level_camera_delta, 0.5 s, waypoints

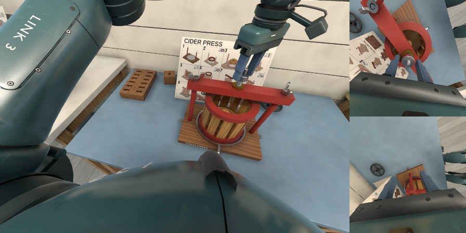R 448 183 234, -1 100 0, -42 0 -91, 64. L 202 210 335, 0 100 1, -87 0 -49, 43. Base. Head 14 51. Camera 1220, 0 77 63, 100 0 0

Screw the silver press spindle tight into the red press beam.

R500500500 L500500500500367498500 B500500500 E500500
